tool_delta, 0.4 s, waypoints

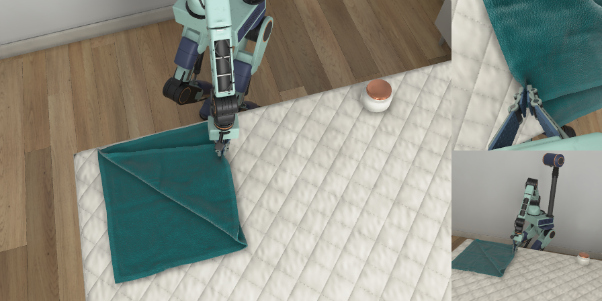R -121 1387 759, -12 99 -2, -99 -12 -11, 4. Camera 2039, -7 88 48, 100 8 0

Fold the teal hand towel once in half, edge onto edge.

R500517468500500500496
